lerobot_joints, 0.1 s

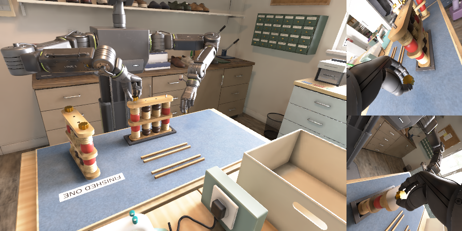R joints 85 49 -83 110 122 -64 -69, 427 -74 218, 13 19 -97, -50 86 10, 18, tips 13 22 104, 22 52 105, 4 55 105, -8 36 47, -18 35 42. L joints 102 65 -122 124 77 -33 8, 438 177 114, 0 0 -100, -59 80 0, 19, tips 12 -21 104, 19 -54 105, 3 -52 105, -8 -36 47, -18 -35 43. Torso joints 798. Base. Camera 1161 -347 526, -75 48 -45, 51 86 5
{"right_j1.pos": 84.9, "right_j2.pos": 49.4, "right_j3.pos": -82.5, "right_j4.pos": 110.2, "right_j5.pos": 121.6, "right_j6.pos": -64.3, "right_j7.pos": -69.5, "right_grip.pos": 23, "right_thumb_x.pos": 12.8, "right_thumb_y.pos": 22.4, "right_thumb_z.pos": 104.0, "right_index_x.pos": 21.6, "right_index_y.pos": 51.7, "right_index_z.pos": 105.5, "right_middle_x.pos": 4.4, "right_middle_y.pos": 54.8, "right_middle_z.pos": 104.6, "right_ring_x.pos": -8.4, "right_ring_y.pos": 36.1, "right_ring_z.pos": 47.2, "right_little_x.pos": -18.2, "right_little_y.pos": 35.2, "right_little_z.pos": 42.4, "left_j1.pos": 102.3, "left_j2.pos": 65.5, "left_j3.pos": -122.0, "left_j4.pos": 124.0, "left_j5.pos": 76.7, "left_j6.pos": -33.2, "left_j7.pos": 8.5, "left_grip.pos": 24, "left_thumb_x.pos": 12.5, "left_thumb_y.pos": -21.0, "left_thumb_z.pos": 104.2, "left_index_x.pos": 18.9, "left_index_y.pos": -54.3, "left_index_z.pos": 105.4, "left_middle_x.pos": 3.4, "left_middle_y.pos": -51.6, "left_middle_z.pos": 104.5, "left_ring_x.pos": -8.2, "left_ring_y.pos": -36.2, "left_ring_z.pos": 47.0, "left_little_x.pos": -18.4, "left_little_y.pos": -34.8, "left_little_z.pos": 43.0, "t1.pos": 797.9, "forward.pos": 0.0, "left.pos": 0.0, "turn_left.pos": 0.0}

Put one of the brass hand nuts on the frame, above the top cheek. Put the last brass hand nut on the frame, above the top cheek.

{"right_j1.pos": 84.9, "right_j2.pos": 49.4, "right_j3.pos": -82.5, "right_j4.pos": 110.3, "right_j5.pos": 121.6, "right_j6.pos": -64.3, "right_j7.pos": -69.5, "right_grip.pos": 4, "right_thumb_x.pos": 16.5, "right_thumb_y.pos": 51.1, "right_thumb_z.pos": 92.2, "right_index_x.pos": 17.6, "right_index_y.pos": 36.1, "right_index_z.pos": 99.0, "right_middle_x.pos": 4.1, "right_middle_y.pos": 41.7, "right_middle_z.pos": 98.6, "right_ring_x.pos": -8.5, "right_ring_y.pos": 36.3, "right_ring_z.pos": 47.2, "right_little_x.pos": -18.0, "right_little_y.pos": 35.2, "right_little_z.pos": 42.3, "left_j1.pos": 105.5, "left_j2.pos": 66.7, "left_j3.pos": -120.2, "left_j4.pos": 125.5, "left_j5.pos": 81.1, "left_j6.pos": -36.6, "left_j7.pos": 6.8, "left_grip.pos": 5, "left_thumb_x.pos": 15.9, "left_thumb_y.pos": -49.4, "left_thumb_z.pos": 93.2, "left_index_x.pos": 17.8, "left_index_y.pos": -37.5, "left_index_z.pos": 99.3, "left_middle_x.pos": 4.9, "left_middle_y.pos": -38.9, "left_middle_z.pos": 98.4, "left_ring_x.pos": -8.3, "left_ring_y.pos": -35.5, "left_ring_z.pos": 47.5, "left_little_x.pos": -18.0, "left_little_y.pos": -34.4, "left_little_z.pos": 43.1, "t1.pos": 798.0, "forward.pos": 0.1, "left.pos": 0.1, "turn_left.pos": 0.0}
